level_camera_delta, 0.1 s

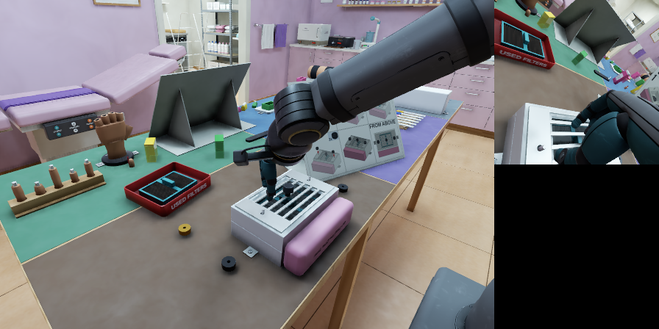R 44 294 448, 0 100 3, -13 -3 99, 20, tips 13 17 104, 13 62 105, 5 37 62. Base. Camera 428, 1 47 88, 100 -2 0

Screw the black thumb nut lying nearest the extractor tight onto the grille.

R454527452498463500501t500500500i500500500m500500500
